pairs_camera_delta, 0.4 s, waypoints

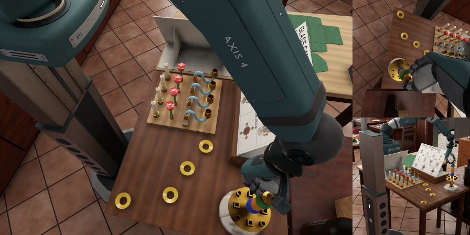R 207 176 469, 45 77 45, -53 -17 83, 28, tips 15 26 125, 21 70 126, 4 67 126. Base. Camera 799, -5 -52 -86

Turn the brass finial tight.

position x=+1 y=+0 z=+0 rotation rx=+0.8 ry=+8.0 rz=+13.4 grip=-16 thumb thumb_x=+0 thumb_y=+4 thumb_z=-1 index index_x=+0 index_y=-5 index_z=-1 middle middle_x=+0 middle_y=-1 middle_z=+0 | base forward=+0 left=+0 turn_left=+0.0
